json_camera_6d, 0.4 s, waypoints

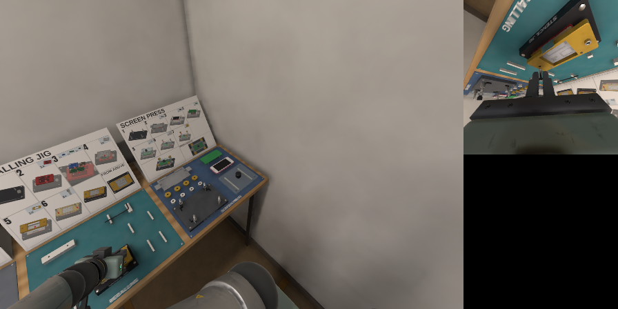R -356 317 606, -4 16 99, -100 3 -4, 7. Base. Camera 707, 0 -75 -67
{"arm": {"position": [-0.356, 0.317, 0.606], "rotation": [0.038, 0.986, -0.160, -0.999, 0.031, -0.044], "gripper": 0.007}, "base": [0.000, 0.000, 0.000]}

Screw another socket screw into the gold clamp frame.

{"arm": {"position": [-0.355, 0.320, 0.608], "rotation": [0.041, 0.987, -0.158, -0.998, 0.035, -0.045], "gripper": 0.000}, "base": [0.000, 0.000, 0.000]}
